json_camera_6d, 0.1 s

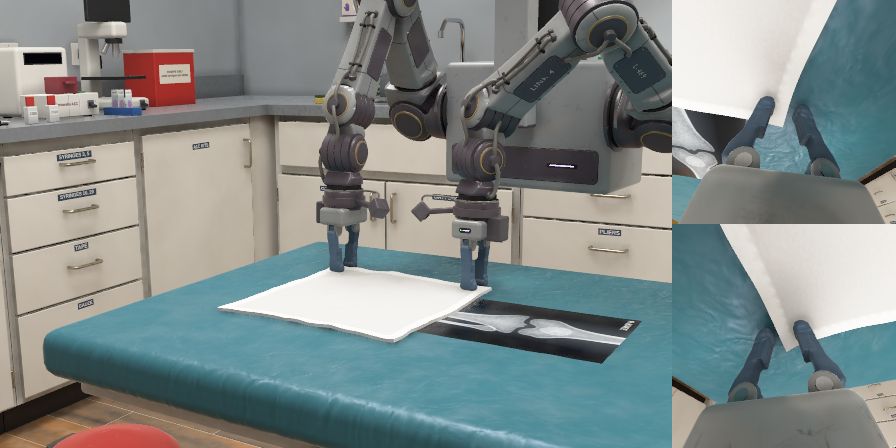R 12 61 1415, -1 99 15, -57 12 -81, 22. L 206 82 1290, -2 99 14, 57 -11 82, 21. Base. Camera 344, -2 -98 -19
{"right": {"position": [0.012, 0.061, 1.415], "rotation": [0.819, 0.089, -0.567, -0.574, 0.117, -0.811], "gripper": 0.022}, "left": {"position": [0.206, 0.082, 1.290], "rotation": [-0.824, -0.092, 0.559, 0.566, -0.106, 0.817], "gripper": 0.021}, "base": [0.000, 0.000, 0.000]}

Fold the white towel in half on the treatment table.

{"right": {"position": [0.012, 0.061, 1.415], "rotation": [0.819, 0.089, -0.567, -0.574, 0.121, -0.810], "gripper": 0.022}, "left": {"position": [0.206, 0.081, 1.290], "rotation": [-0.824, -0.092, 0.560, 0.567, -0.109, 0.816], "gripper": 0.022}, "base": [0.000, 0.000, 0.000]}
